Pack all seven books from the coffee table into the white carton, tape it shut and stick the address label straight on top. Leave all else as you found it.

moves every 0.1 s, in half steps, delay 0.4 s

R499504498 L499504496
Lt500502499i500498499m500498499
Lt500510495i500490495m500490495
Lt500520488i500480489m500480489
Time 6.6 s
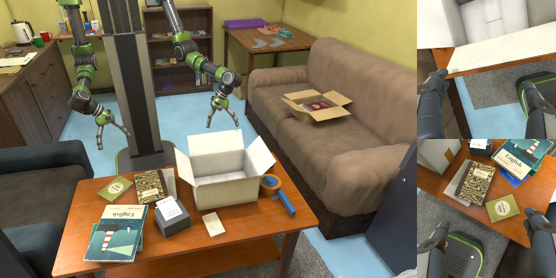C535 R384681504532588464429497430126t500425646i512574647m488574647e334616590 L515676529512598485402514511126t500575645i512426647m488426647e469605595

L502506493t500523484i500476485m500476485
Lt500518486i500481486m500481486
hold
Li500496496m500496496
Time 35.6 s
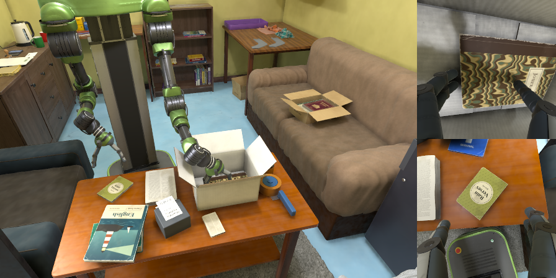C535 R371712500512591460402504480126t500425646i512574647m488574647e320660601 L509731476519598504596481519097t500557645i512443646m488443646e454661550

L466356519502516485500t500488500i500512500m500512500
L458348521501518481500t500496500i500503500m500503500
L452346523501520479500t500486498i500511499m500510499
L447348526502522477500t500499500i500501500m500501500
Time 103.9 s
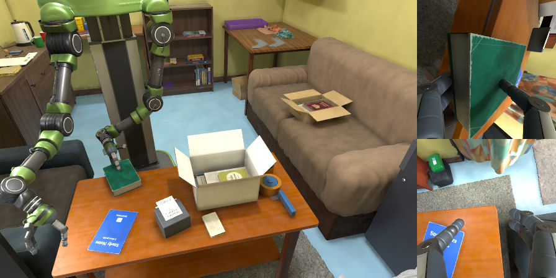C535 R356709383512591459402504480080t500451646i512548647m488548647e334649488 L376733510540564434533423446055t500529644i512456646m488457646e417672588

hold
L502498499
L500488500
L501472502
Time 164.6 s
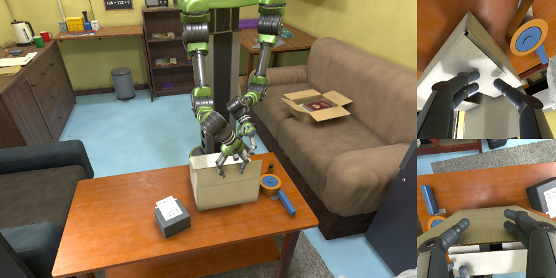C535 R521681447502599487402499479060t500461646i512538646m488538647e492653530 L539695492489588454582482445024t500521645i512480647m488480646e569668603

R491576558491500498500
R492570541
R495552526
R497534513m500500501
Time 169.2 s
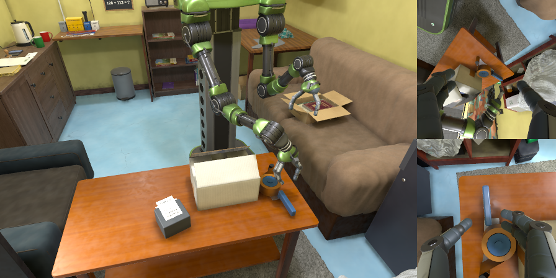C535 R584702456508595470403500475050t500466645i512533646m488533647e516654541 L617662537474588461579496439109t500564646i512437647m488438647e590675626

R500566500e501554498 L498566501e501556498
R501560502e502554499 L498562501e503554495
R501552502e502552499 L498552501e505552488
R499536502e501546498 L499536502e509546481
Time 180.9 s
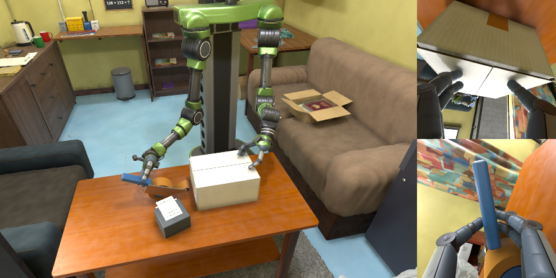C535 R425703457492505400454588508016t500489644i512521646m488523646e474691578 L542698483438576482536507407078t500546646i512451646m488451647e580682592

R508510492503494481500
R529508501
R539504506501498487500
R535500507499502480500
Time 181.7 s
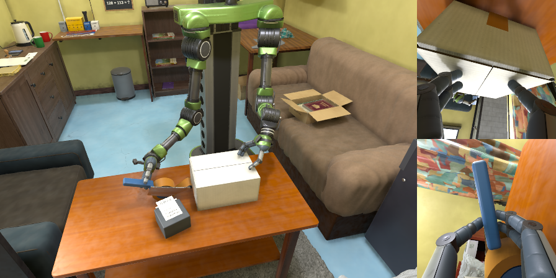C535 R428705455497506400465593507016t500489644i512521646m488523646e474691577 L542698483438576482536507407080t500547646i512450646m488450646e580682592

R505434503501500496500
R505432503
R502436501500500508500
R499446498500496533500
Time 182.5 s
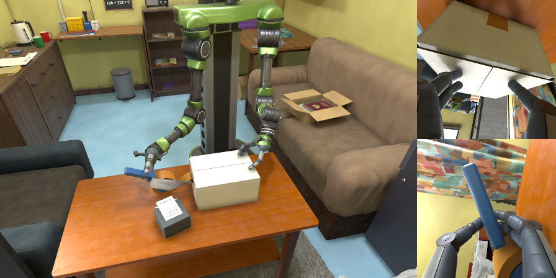C535 R430691456496506400472596506016t500489644i512520646m488525646e477692582 L542698483438576482536507407080t500547646i512451646m488450646e580682591

R573388512479490570500
R596386518474490581500
R619390526472490588500
R636398536471490593500
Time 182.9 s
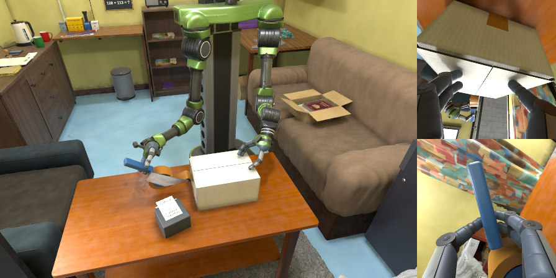C535 R432680455498501400444583502016t500489644i512520646m488524645e475692580 L542698483438576482536507407080t500547646i512450646m488450646e580682592

R650418543471492595500
R655438548469494595500t500522489i500479491m500476490
R654458548470494591500
R647478548473496584500
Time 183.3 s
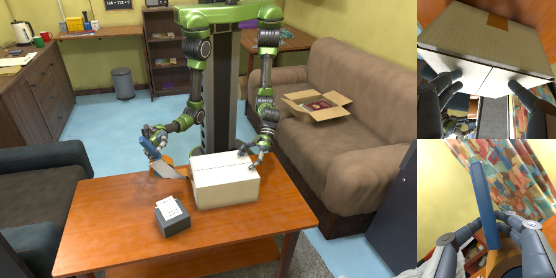C535 R447661457506488401414549489016t500488645i512520645m488523645e477692580 L542698483438576482536507407080t500547646i512450646m488450646e580682591

R632496546476498575500
R614508540478498564500t500525488i500481493m500479491
R584516529486496541500
R552522517496494509500
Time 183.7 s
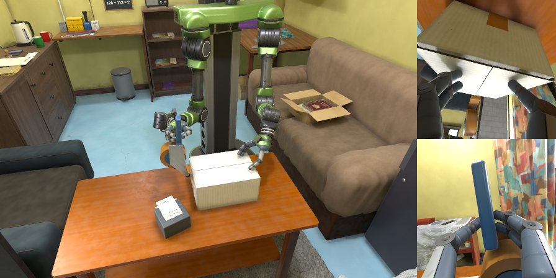C535 R472648464519479404402495482016t500486645i512518645m488520644e481693586 L542698483438576482536507407080t500547646i512450646m488450646e580682591

R525522508504494491500
R509516504505494486500
R502508501503496495500t500526486i500482493m500481492
hold
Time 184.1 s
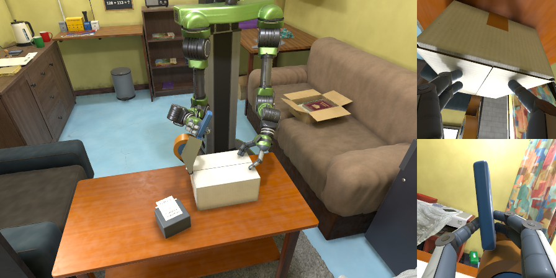C535 R493649471529476407411457484016t500486646i512518644m488519643e485693594 L542698483438576482536507407080t500548646i512451646m488450646e580682591

hold
hold
R501504502502500493500
R507506504503498489500
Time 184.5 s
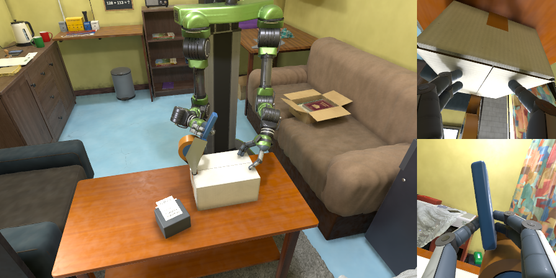C535 R496651472530476408410461481016t500486646i512518644m488519644e486693596 L542698483438576482536507407080t500548646i512450646m488450646e580682592

R522506506
R538506511 L502504501
R555504512 L502482501
R566502516 L510458506502498499500
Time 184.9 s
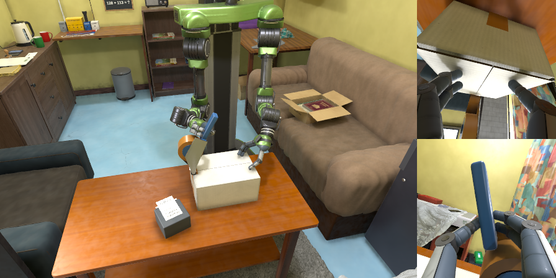C535 R496651472531476408410461480016t500486645i512518645m488520644e485693596 L542698483438576482536507407080t500548646i512450646m488450646e580682592

R577502519500498500500 L537438521501494498500t500503500m500499500
R584502521 L568436544500488494500
R591504523 L600448566502482491500
R597504524500498500500 L620460580501478489500
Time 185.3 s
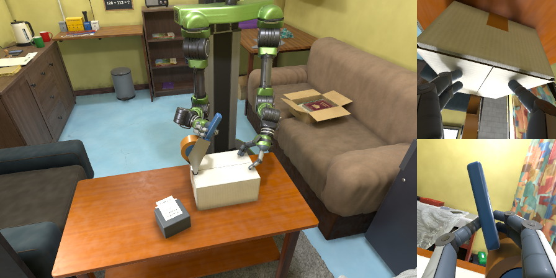C535 R501652473530476408409465479016t500487645i512518645m488522644e486693599 L542698484438576482536507407081t500549646i512450647m488450646e580682591

R604504524501498502500 L630468585501476489500
R606504524 L633472589501476489500t500504500i500495500m500496500
R608506523 L632474591503476489500t500508500i500492500m500492500
R608506523500500500500 L630478594503478489500
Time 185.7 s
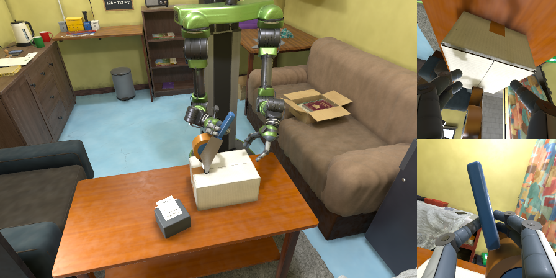C535 R514652476531476408409464479016t500487645i512518645m488522644e484692604 L551687489441578479542507409084t500551646i512450647m488450646e582683594

R606504524 L628482599503478489500
R604504524501498502500 L625486603503478489500
R597504524 L621490606501478489500
R592504521 L620492609501478489500
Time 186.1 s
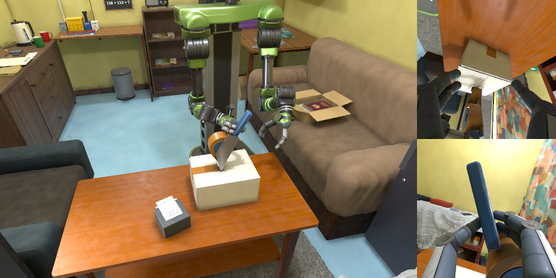C535 R532653479532477408410463478016t500487645i512518645m488522644e481692605 L573682503450581471554504416092t500555646i512446647m488446646e587688604

R584504519 L619494611503480489500
R577504519500498500500 L617494612503480489500
R566504516i500482493m500476490 L614496608503480489500
R559504513499500504500 L606496602502480491500
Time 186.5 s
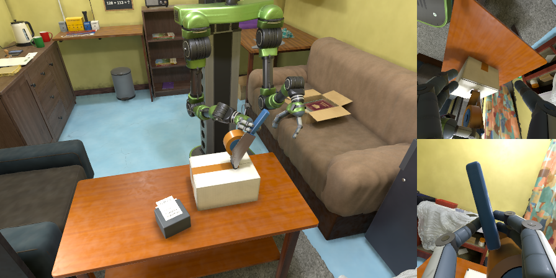C535 R550653483532477408410461478016t500487645i512518645m488522644e478692601 L595679520459584466565502424100t500559646i512442647m488442646e590690614

R551500511491506529500 L586498583502484493500
R549500512482510557500 L561498558502490493500
R566514516478510572500 L534500534501494496500
R592536521479506578500t500525487m500479492
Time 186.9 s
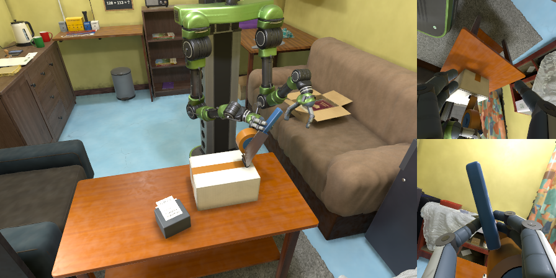C535 R563653486533477408411460478016t500487645i512518645m488522644e480693596 L615678538468587462574498432100t500559646i512442647m488442646e591692624

R621576526479504586500 L504502507
R636618528478502597500
R629658528478500605500
R612682524478500605500t500527486m500482493
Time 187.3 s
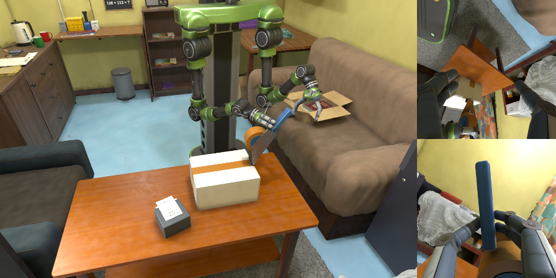C535 R573654488535479409423438485016t500486645i512519645m488519643e484693591 L627677549474588461578496438100t500559646i512442647m488442646e591692628

R577682519480500594500
R549662512484500579500
R522608506491500552500
R507554504497500528500
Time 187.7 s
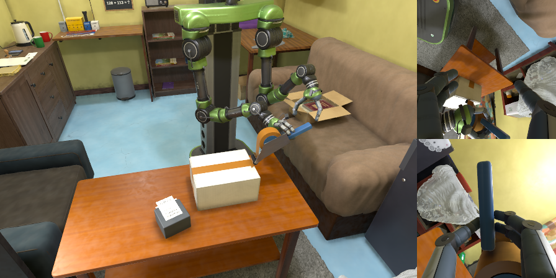C535 R595672492542488410465406496016t500486645i512519645m488518643e495692584 L627677550474588461579496439100t500559646i512442647m488442646e591693628

hold
hold
hold
hold
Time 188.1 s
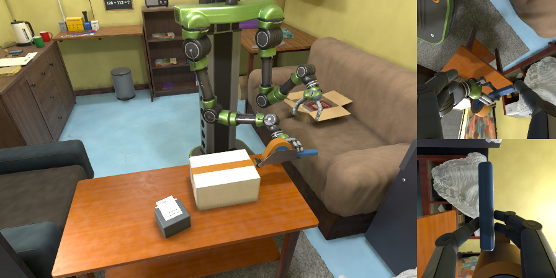C535 R606700494545500411511401506016t500486646i512519645m488518643e504690581 L628677550474588461579496439100t500559646i512442647m488442646e591693628

R498500501499500504500t500528484m500484494
R498498499
R491494496500500500500
R481490493501500496500
R476492494
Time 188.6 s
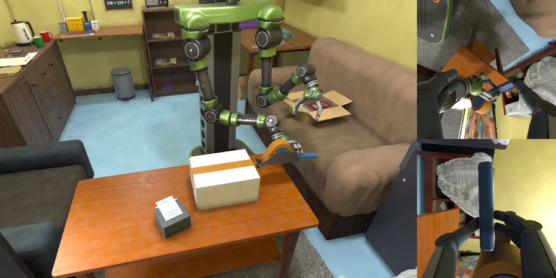C535 R606702494545502411515401506016t500486646i512519645m488518643e505690581 L627677550474588461579496439100t500559646i512442647m488442646e591693628

R476496494
R483504498
R487512497
R489526499
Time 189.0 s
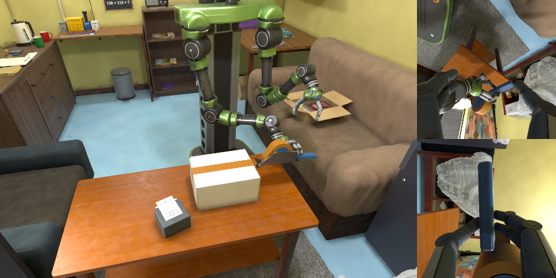C535 R605702494545502411515401506016t500486645i512519645m488518643e504690581 L628677550474588461579496439100t500559646i512442647m488442646e591692628

R489540499
R489550499
R489554499
R491552498
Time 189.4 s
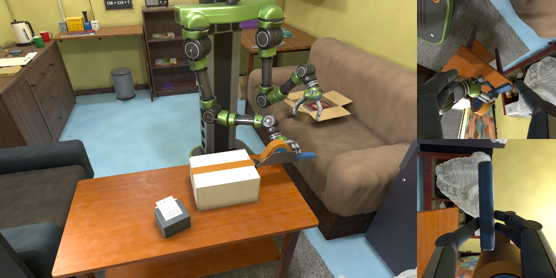C535 R603701493546501411513401506016t500486645i512519645m488518643e502691582 L628677550474588461579496439100t500559646i512442647m488442646e591692628

R491544498
R496522501501502498500
R504496507504502491500t500528484m500485495
R518470514507500481500
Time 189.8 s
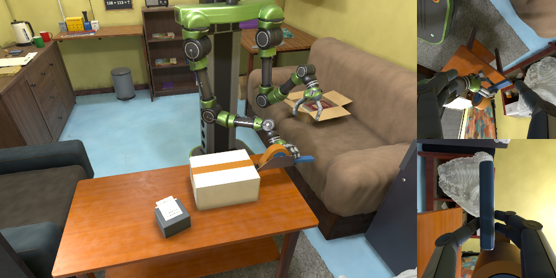C535 R603708493546501411513401506016t500486645i512519645m488518643e502691582 L628677550474588461579496439100t500559646i512442647m488442646e591693628

R530448519509500471500
R534434518513500461500
R526424514515502455500
R512414507519502445500
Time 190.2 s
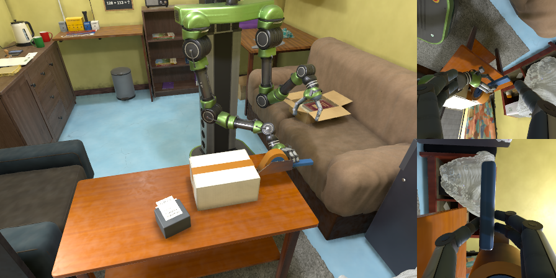C535 R603713493545500411511401505016t500486645i512520645m488518643e502691582 L627677549474588461579496439100t500559646i512442647m488442646e590693628

R498406501523502438500
R486404495526502433500
R479404491525504431500
R469416492527506431500t500529483m500485495
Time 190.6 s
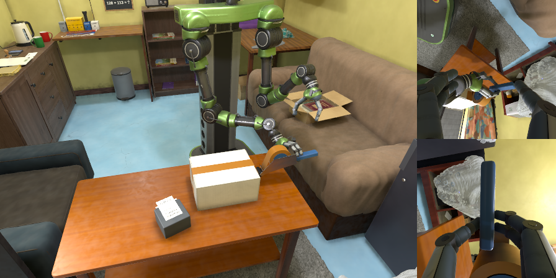C535 R608703496544497410490401498016t500486645i512520645m488518643e503691582 L627677550474588461579496439100t500559646i512442647m488442646e590693628

R457432495529508430500
R439456497532510432500
R424476502534512433500
R409494501536512434500
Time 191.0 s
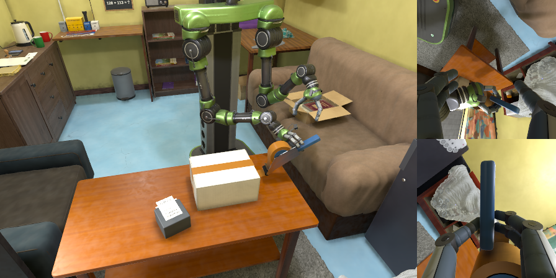C535 R607687495541494409453413485016t500486645i512520645m488518644e500691582 L627677550474588461579496439100t500559646i512442647m488442646e591692628

R404504503537512436500
R402508503537514438500
R406510504537512443500
R424508504529510453500t500526485i500478493m500482493
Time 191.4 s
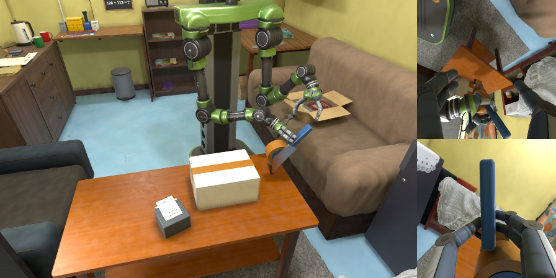C535 R598678494533496406422443475016t500487645i512520645m488519644e493692585 L627677550474588461579496439100t500559646i512442647m488442646e591693628

R445506502520508468500
R469502502512506482500
hold
Rt500524487i500477492m500480492
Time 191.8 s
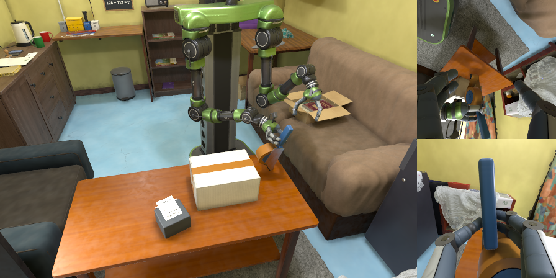C535 R581679495527506404406482473016t500488644i512521645m488521645e481693593 L627677550474588461579496439100t500559646i512442647m488442646e591693628

hold
hold
R498500501500500500500
R498502501
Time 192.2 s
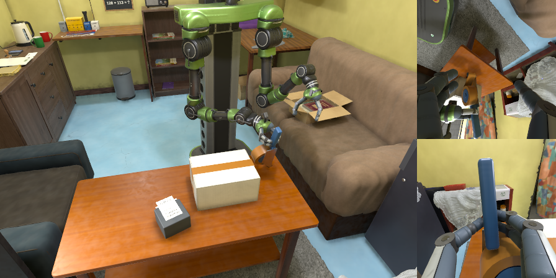C535 R574680495525512404403499475015t500489643i512522646m488521646e477692596 L627677550474588461579496439100t500559646i512442647m488442646e591692628

R498514501
R499528498
R504542484509500504500
R509552464522500506500
R516554436540500510500
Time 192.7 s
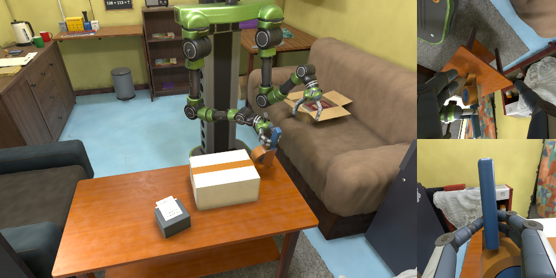C535 R574680495524512404403499475016t500489643i512522646m488521646e477692596 L627677550474588461579496439100t500559646i512442647m488442646e591692628

R523556413553500513500
R526556402560500515500
R525562400564500516500
R521572408565500518500
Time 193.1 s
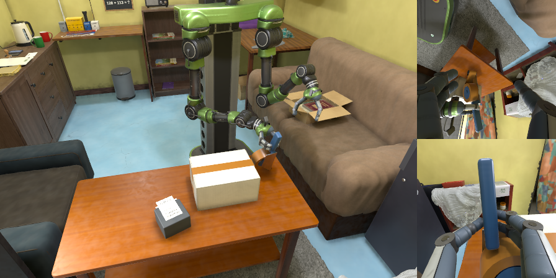C535 R575686492524516404403499475016t500489643i512522646m488521646e478693595 L627677550474588461579496439100t500559646i512442647m488442646e591692628

R519578414565500518500i500476491m500479491
R517584423565500518500
R517588431562500517500
R512586445558500516500
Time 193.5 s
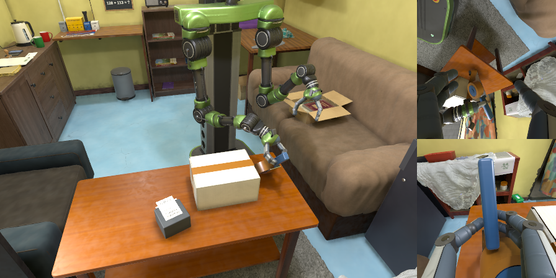C535 R579697477522547415403500475016t500489643i512522646m488521646e492692582 L627677549474588461579496439100t500559646i512442647m488442646e591692628

R510582458551500513500
R508576469547500512500
R505572474542500512500t500523488
R505558480534500510500
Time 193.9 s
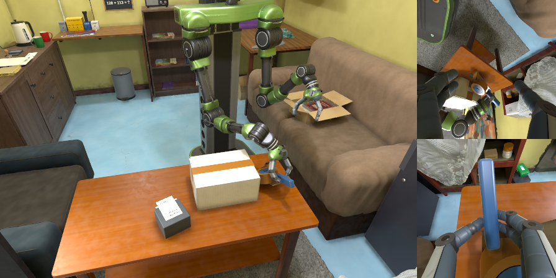C535 R582712464515577438403500475016t500489643i512522646m488521646e506686562 L627677549474588461579496439100t500559646i512442647m488442646e590693628

R502544485524500506500t500518492i500482494m500483494
R500526494515500502500t500506497i500494498m500494498
Rt500499500i500501500m500501500
Rt500499499i500502500m500502500
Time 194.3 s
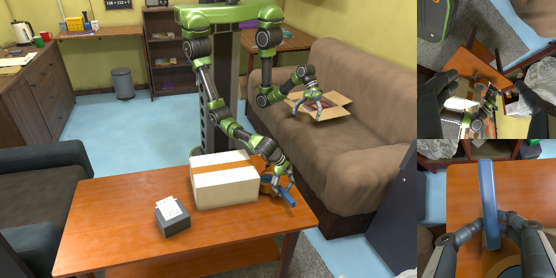C535 R584726457509593463403500475015t500489643i512522646m488521646e514676546 L627677550474588461579496439100t500559646i512442647m488442646e590693628

Rt500498499i500504500m500504500
Rt500497499i500504500m500504500
Rt500482501i500511500m500512500
Rt500482502i500509500m500510501
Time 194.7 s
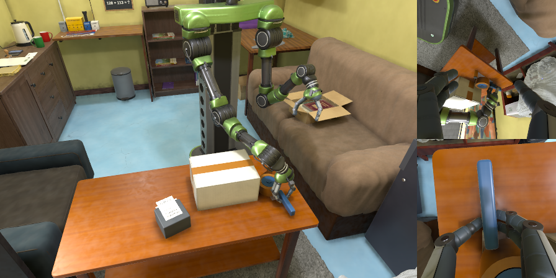C535 R584732456507596474403500475018t500487644i512522646m488522646e517670538 L627677550474588461579496439100t500559646i512442647m488442646e590693628

Ri500505500m500505501
hold
Rm500499500
Rt500499500
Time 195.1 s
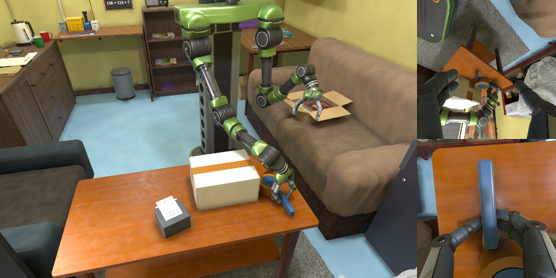C535 R584732456507596474403500475031t500480644i512528647m488528646e517670538 L627677550474588461579496439100t500559646i512442647m488442646e590693628

R500500500t500499500
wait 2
R498496501 L498498501
R498488501e501486498 L498490501e508486490
R498474501e501472498 L498476501e508472490
R498460501e501456498 L501460502e508458492
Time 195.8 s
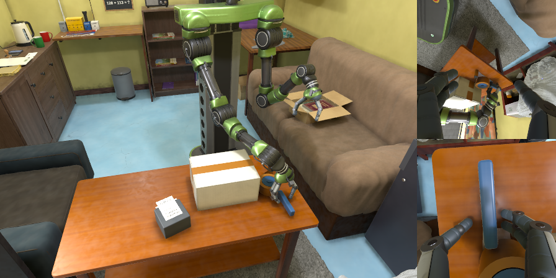C535 R584732456507596474403500475050t500466645i512533647m488533647e517670538 L627677550474588461579496439100t500559646i512442647m488442646e590693628

R498446501e502450499 L499448502e511448487
R499438502e502446499 L499438502e514446482
R501440502e502446499 L498440501e512444484
R501444502e501444498 L498444501e511444487
